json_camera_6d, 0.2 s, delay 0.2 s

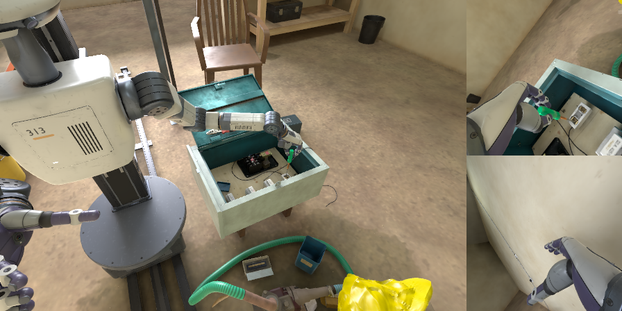R -212 109 291, 100 2 -7, -8 36 -93, 96, tips 15 -12 123, 21 106 124, 4 106 125, -13 107 122, -28 104 102. L 273 -11 1124, 4 64 77, -99 11 -3, 11, tips 16 -34 124, 24 -59 125, 7 -62 125, -10 -41 61, -21 -40 55. Base. Camera 1200, -2 -70 -71
{"right": {"position": [-0.212, 0.109, 0.291], "rotation": [-0.008, -0.932, -0.363, -0.077, 0.363, -0.929], "gripper": 0.096, "thumb": [0.015, -0.012, 0.123], "index": [0.021, 0.106, 0.124], "middle": [0.004, 0.106, 0.125], "ring": [-0.013, 0.107, 0.122], "little": [-0.028, 0.104, 0.102]}, "left": {"position": [0.273, -0.011, 1.124], "rotation": [0.105, 0.759, -0.643, -0.994, 0.108, -0.034], "gripper": 0.011, "thumb": [0.016, -0.034, 0.124], "index": [0.024, -0.059, 0.125], "middle": [0.007, -0.062, 0.125], "ring": [-0.010, -0.041, 0.061], "little": [-0.021, -0.040, 0.055]}, "base": [0.000, 0.000, 0.000]}

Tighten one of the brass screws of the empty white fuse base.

{"right": {"position": [-0.211, 0.108, 0.291], "rotation": [-0.006, -0.932, -0.364, -0.078, 0.363, -0.929], "gripper": 0.096, "thumb": [0.015, -0.012, 0.123], "index": [0.021, 0.106, 0.124], "middle": [0.004, 0.106, 0.125], "ring": [-0.013, 0.107, 0.122], "little": [-0.028, 0.104, 0.102]}, "left": {"position": [0.273, -0.012, 1.126], "rotation": [-0.547, 0.651, -0.527, -0.833, -0.360, 0.420], "gripper": 0.000, "thumb": [0.016, -0.037, 0.124], "index": [0.024, -0.058, 0.125], "middle": [0.006, -0.059, 0.124], "ring": [-0.010, -0.041, 0.061], "little": [-0.021, -0.040, 0.055]}, "base": [0.000, 0.000, 0.000]}
